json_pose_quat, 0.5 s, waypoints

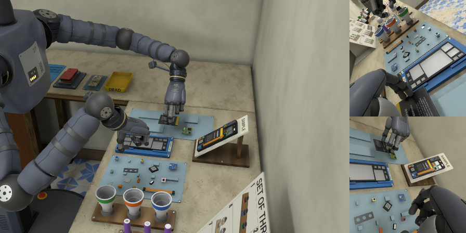R 499 -188 945, 0 0 -100, 71 71 0, 16, tips 17 25 106, 17 69 107, 6 44 74, -10 40 66, -21 39 59. L 569 107 874, -3 -3 -100, 0 100 -3, 45, tips 14 -17 124, 23 -76 125, 6 -78 125, -10 -42 56, -22 -41 51. Base. Camera 714 -1049 1644, -9 83 -55, 99 13 3
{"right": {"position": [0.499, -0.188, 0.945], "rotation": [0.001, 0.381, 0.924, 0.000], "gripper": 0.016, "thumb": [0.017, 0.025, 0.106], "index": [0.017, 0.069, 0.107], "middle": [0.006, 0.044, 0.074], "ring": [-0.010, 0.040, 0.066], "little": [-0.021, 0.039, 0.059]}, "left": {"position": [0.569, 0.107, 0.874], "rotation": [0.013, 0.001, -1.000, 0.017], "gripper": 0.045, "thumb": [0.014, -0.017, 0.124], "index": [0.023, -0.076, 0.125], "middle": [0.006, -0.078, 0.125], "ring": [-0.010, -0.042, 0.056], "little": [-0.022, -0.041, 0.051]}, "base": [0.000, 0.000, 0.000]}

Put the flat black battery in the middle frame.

{"right": {"gripper": 0.017, "thumb": [0.018, 0.025, 0.106], "middle": [0.006, 0.044, 0.075], "little": [-0.021, 0.039, 0.060]}, "left": {"position": [0.488, 0.015, 0.862], "rotation": [0.026, -0.001, -0.999, 0.032], "gripper": 0.030, "thumb": [0.016, -0.031, 0.122], "index": [0.023, -0.071, 0.124], "middle": [0.006, -0.070, 0.123], "ring": [-0.011, -0.042, 0.057], "little": [-0.021, -0.041, 0.051]}}
